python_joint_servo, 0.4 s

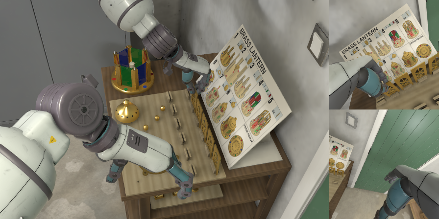R joints 79 97 -54 132 67 -81 64, 492 -488 428, 0 -1 -100, 90 -44 0, 119, tips 21 -14 152, 30 130 154, 6 130 155. L joints 99 24 -111 86 45 -52 81, 811 -9 120, 4 -1 -100, -99 10 -4, 0, tips 22 -49 153, 30 -67 154, 6 -67 155. Torso joints 543. Base. Camera 382 -878 1109, 22 62 -75, 95 -32 2
right.servo_j([1.378, 1.687, -0.938, 2.309, 1.175, -1.414, 1.112])
right.gripper.move(0.119)
right.move_thumb(0.021, -0.014, 0.152)
right.move_index(0.030, 0.130, 0.154)
right.move_middle(0.006, 0.130, 0.155)
left.servo_j([1.722, 0.412, -1.943, 1.500, 0.780, -0.906, 1.407])
left.gripper.move(0.000)
left.move_thumb(0.022, -0.049, 0.153)
left.move_index(0.030, -0.067, 0.154)
left.move_middle(0.006, -0.067, 0.155)
torso.move(0.543)
base.move(0.000, 0.000, 0.000)

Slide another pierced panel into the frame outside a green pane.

left.servo_j([1.808, 0.435, -1.931, 1.555, 0.867, -0.946, 1.371])
left.move_thumb(0.024, -0.071, 0.145)
left.move_index(0.029, -0.055, 0.149)
left.move_middle(0.006, -0.057, 0.150)
